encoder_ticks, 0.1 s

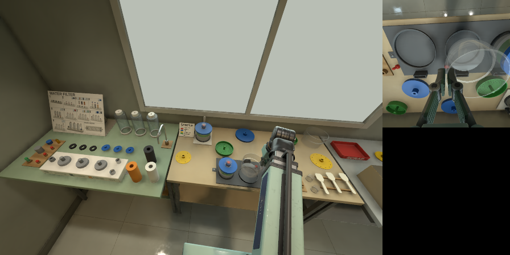R joints 16 97 14 14 2 -91 -16, 540 -138 130, 11 0 -99, 1 100 0, 4. Torso joints 605. Base. Camera 38 181 801, 73 9 -67, 13 -99 0
2234,3153,14,14,2066,1013,1868,4,605,0,0,2048

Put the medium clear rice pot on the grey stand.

2239,3154,12,12,2066,1010,1859,0,605,0,0,2048
